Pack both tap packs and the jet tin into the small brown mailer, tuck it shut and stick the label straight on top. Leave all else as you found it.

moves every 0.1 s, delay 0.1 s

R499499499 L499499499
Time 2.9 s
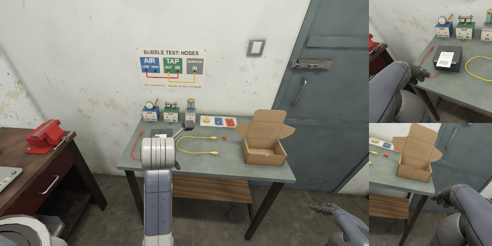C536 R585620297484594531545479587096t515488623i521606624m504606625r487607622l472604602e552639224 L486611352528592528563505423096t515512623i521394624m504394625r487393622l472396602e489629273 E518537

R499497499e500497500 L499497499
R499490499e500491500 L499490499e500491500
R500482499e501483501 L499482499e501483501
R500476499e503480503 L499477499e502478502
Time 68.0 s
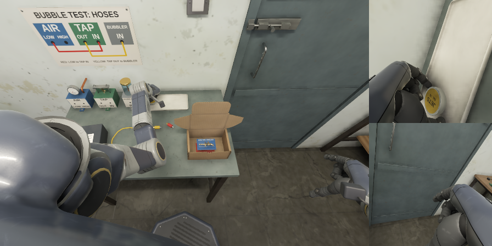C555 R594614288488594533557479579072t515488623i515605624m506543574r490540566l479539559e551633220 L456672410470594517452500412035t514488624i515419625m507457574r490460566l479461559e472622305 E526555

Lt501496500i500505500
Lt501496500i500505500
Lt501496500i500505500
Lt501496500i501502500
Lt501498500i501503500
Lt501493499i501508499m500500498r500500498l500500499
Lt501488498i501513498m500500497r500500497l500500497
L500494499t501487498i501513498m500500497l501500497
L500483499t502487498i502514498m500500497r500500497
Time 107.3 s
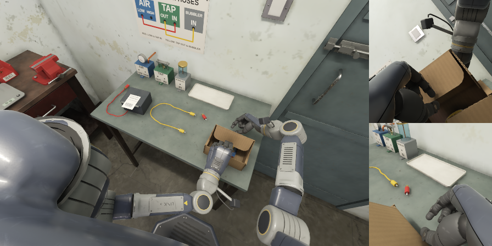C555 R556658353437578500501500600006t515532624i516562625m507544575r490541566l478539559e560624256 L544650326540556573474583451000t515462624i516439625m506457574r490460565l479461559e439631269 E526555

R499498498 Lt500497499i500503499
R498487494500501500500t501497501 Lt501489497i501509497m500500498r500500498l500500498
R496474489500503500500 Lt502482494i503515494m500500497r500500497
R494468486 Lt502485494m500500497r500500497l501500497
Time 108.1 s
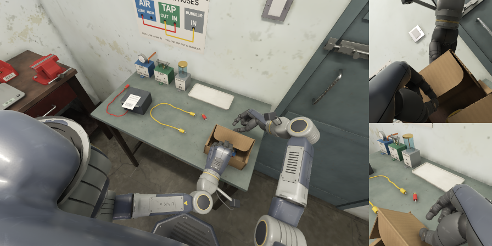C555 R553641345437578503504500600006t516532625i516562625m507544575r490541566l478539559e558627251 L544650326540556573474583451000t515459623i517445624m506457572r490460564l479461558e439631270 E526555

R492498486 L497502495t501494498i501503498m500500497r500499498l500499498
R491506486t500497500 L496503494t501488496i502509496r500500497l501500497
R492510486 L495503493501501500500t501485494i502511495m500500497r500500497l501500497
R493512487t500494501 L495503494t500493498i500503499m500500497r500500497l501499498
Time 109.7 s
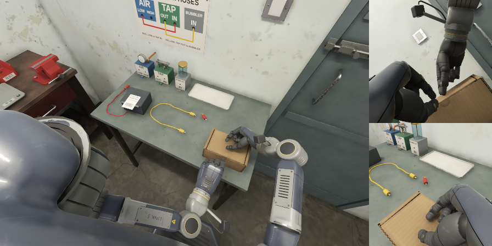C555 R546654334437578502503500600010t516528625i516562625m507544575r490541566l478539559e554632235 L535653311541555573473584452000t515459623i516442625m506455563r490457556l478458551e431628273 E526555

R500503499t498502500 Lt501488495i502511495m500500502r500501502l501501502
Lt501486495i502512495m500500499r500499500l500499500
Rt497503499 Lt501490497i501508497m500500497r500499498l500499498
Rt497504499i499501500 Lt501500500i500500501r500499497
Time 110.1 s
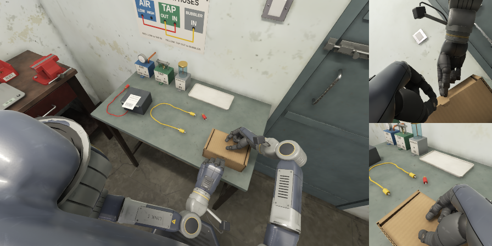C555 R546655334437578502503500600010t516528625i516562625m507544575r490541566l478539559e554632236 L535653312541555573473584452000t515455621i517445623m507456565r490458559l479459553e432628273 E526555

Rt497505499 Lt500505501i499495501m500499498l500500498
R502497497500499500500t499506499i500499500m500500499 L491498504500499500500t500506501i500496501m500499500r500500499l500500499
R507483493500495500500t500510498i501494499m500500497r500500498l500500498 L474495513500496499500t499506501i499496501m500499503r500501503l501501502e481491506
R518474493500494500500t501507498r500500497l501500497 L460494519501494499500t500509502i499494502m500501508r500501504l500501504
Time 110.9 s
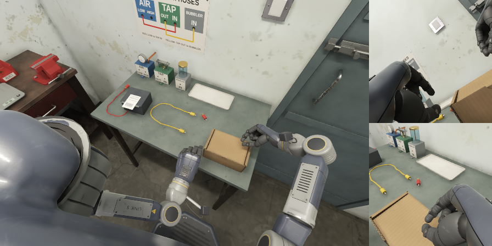C555 R562646331437578498497500600000t515537624i516557625m507544573r490540565l479539558e559630242 L513649323533553578479585451009t515469624i515434626m507456570r490460564l479461559e418621275 E526555

R519496498t500504500i501495500 L458498523501493499500t500502500m500500502
Rt500506500i500494500 L458501523501494499500m499500502e480483501
Rt500504499i500495499 L458503525501494500500e483484502
Rt500508497i501492497m500500497r500500497l501500498 L459505526501493500500m500500502e486486499
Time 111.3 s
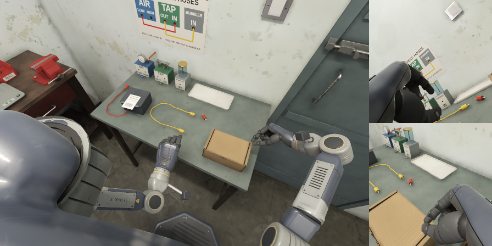C555 R570644330437577498497500600000t515540625i516553626m507544574r490541566l478539560e562629246 L493649334525552582485585450013t515471624i516432626m506456572r490460565l478461559e407612275 E526555

Rt500506498i501494498 L459505525502493500500e489488497
Rt501505499m500500497r500500497l501500497 L459505525502493500500e490488498
Rt501505499i501496499m500500497r500500497 L460505526501493500500
Rm500500497l500500498 L460505526501493500500
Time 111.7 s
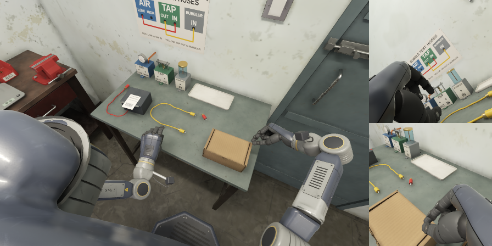C555 R570644330437578498497500600000t515541625i516552626m507544571r491540563l479539557e562629246 L475652346517550585490586451013t515472624i516432626m507456574r490460565l478461559e401606275 E526555

Rt501504498r499501498l500501498 L459505525501493500500
Rt500504498 L459505525501493500500
L460505525501493500500
L460505525501494500500
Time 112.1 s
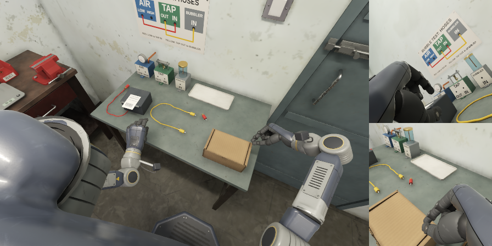C555 R570644330437578498497500600000t515541624i517552626m507544568r490541561l479540555e562629246 L456654358508549587495587451013t515472624i516432626m507456574r490460565l478461559e398602274 E526555

Rt500504499 L460505525501494500500
L459505526501493500500
L459505526501493500500t500499500
Ri500496499 L468503520501494500500
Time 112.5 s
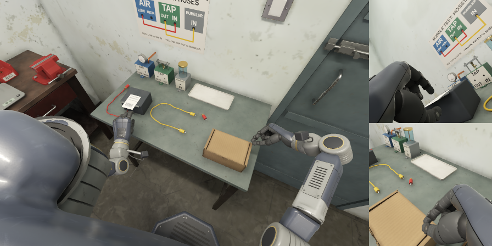C555 R570644330437578498497500600000t515541624i517552626m507544568r490541560l479540555e562629246 L438657370500548588500588452013t515472624i516432626m507456574r490460565l478461559e397601276 E526555

L484501509
Ri501496499
hold
hold
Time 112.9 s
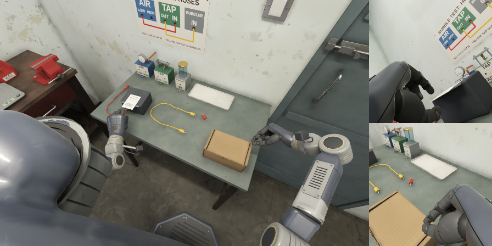C555 R570644330437578498497500600000t515541624i517552626m507544568r490541560l479540555e562629246 L431658375497547588502588453012t515471624i516432626m507456574r490460565l478461559e398601277 E526555

hold
hold
L502499498
hold
hold
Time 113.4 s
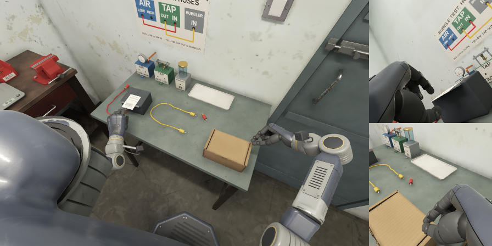C555 R570644330437578498497500600000t515541624i517552626m507544568r490541560l479540555e562629246 L432657374497547588502588453012t515471624i516432626m507456574r490460565l478461559e398601277 E526555

hold
L500499506
L500499514
Rt500504498 L500499517
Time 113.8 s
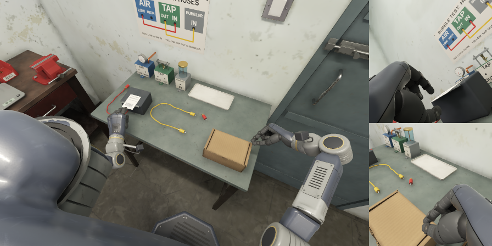C555 R570644330437578498497500600000t515541624i517552626m507544568r490541560l479540555e562629246 L431657377497547588502588453012t515471624i516432626m507456574r490460565l478461559e398602278 E526555

L500499517
L500499517
Ri500497499 L500499515
L500499508
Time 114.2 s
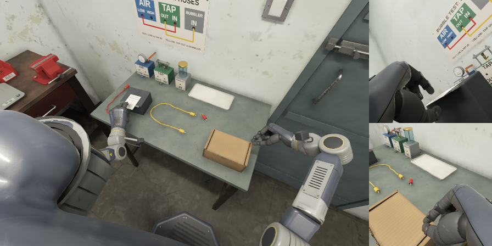C555 R570644330437578498497500600000t515541624i517552626m507544568r490541560l479540555e562629246 L431657385497547588502588453012t515471624i516432626m507456574r490460565l478461559e400603283 E526555

hold
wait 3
Lt500498500i500502500
Rt501504499 Lt500497500i500503500
hold
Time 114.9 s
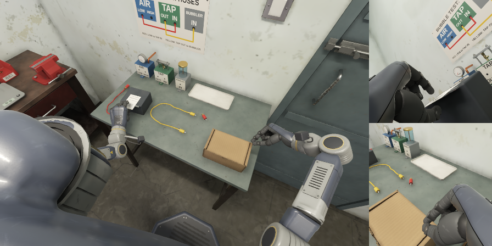C555 R570644330437578498497500600000t515541624i517552626m507544568r490541560l479540555e562629246 L431658386497547588502588453011t515470624i516432626m507456574r490460565l478461559e401603284 E526555

Lt500497500i500503500
Li500503500
Lt500498500i500503500
Lt500497500i500503500
Rt500503499 Li500503500
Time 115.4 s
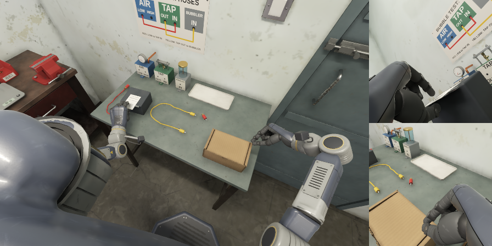C555 R570644330437578498497500600000t515541624i517552626m507544568r490541560l479540555e562629246 L431658386497547588502588453005t515466624i516437626m507456574r490460565l478461559e401603284 E526555

Lt500497500i500503500
Lt500497500i501503500
Li501504500
Lt500497500i501505500
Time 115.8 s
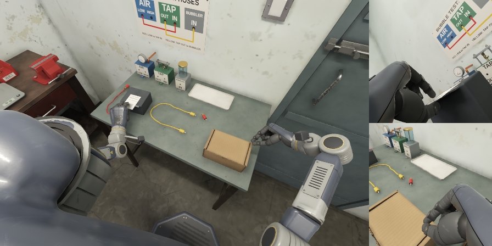C555 R570644330437578498497500600000t515540624i517552626m507544568r490541560l479540555e562629246 L431658386497547588502588453001t515463624i516440626m507456574r490460565l478461559e401603284 E526555

Li500505500
Lt500497500i500505499
Lt500497500i500501499
Lt500497499i501505498
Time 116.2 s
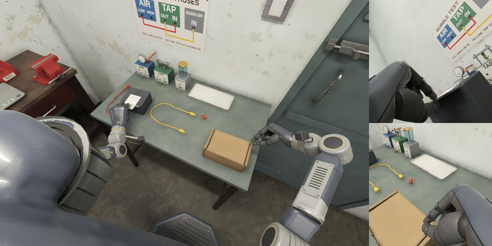C555 R570644330437578498497500600000t515540624i517552626m507544568r490541560l479540555e562629246 L431657386497547588502588453000t515461624i516445626m507456574r490460565l478461559e401603284 E526555

Lt500495498i501509497m500500497r500500497l501499498
L500499499i501510497
L500498499m500500497r500500497l501500497
L500491499m500500497r500500497l500500498
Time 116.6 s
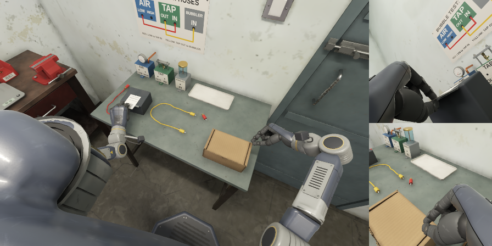C555 R570644330437578498497500600000t515540624i517552626m507544568r490541560l479540555e562629246 L431657386497547588502588453000t515459624i516446626m507456572r490460563l479460558e401603284 E526555

L500482498t500495498m500500497l500500498
L499474496t500494498i501506498m500500497r500500497l500500498
L499470493m500500497l500499498
L499467493t501494498m500500497r499499498l500499498e491493477
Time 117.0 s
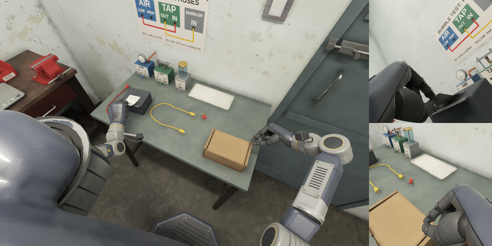C555 R570644330437578498497500600000t515540624i517552626m507544568r490541560l479540555e562629245 L431651386497547588502588453000t515460624i517448625m507456568r491460560l479460555e397599282 E526555

L499468494m500500497l500499498e495500470
L499480496e498501481
L500492498r500499499
hold
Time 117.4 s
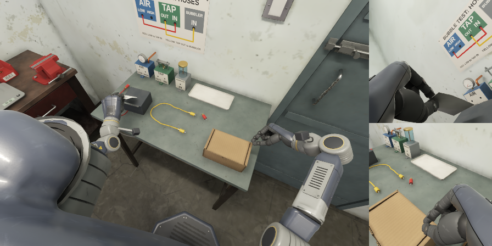C555 R570644330437578498497500600000t515540624i517552626m507544568r490541560l479540555e562629246 L430639384497548588502588453000t515459624i517448625m507456565r490459558l478459553e394597273 E526555

hold
L520500489501501501500e510516486
L541499478e515524480
L548496475501501502500e514520487
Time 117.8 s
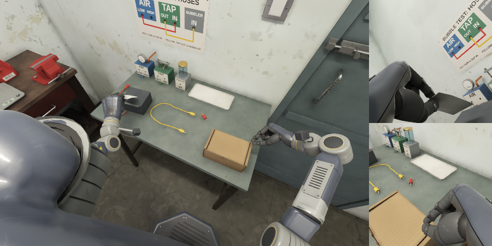C555 R570644330437578498497500600000t515540624i517552626m507544568r490541560l479540555e562629245 L434639382497547588501588453000t515459624i517448625m507456564r490458558l478459552e396600269 E526555

L547497476501502502500
L547499477501502502500
L547499477501502502500
L546498476500503502500
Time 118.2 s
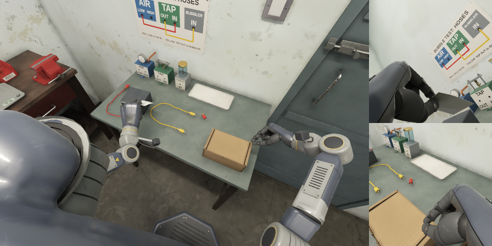C555 R570644330437578498497500600000t515540624i517552626m507544568r490541560l479540555e562629246 L455638372497546589498589454000t515459624i517448625m507456564r490458558l478459552e402608265 E526555

L546498476
L547498476501502501500
L547498476501502502500
L547498477501502502500
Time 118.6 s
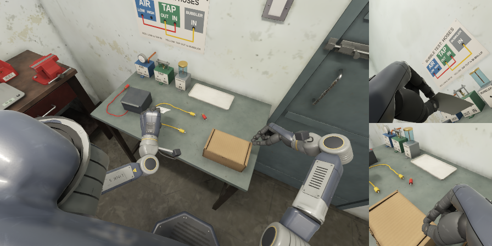C555 R570644330437578498497500600000t515540624i517552626m507544568r490541560l479540555e562629246 L476637362499545589494589455000t515459624i517448625m507456564r490458558l478459552e410615265 E526555

L547498477501502502500e524517508
L547499476501503502500
L546499476
L546498476500502501500
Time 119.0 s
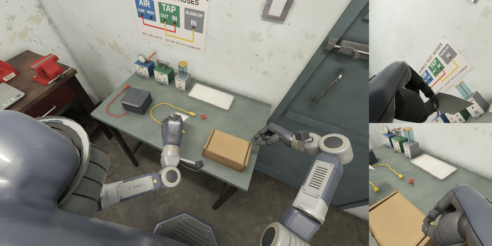C555 R569644330437578498497500600000t515540624i517552626m507544568r490541560l479540555e562629246 L496637351500544590490589456000t515459624i517448625m507456564r490458558l478459552e420623267 E526555

L547498476500502502500
L547499477500502502500
L546499477501503502500
L546498476
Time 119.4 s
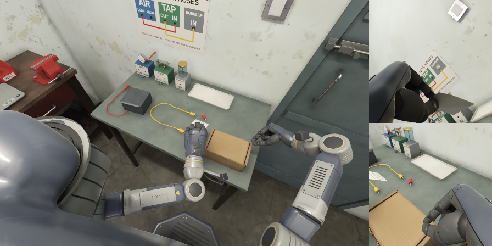C555 R569644330437578498497500600000t515540624i517552626m507544568r490541560l479540555e562629246 L517636341502544590487589457000t515459624i517448625m507456564r490458558l478459552e435630268 E526555

L546498476500502501500
L546498477500502502500
L543499478501502502500
L526499486
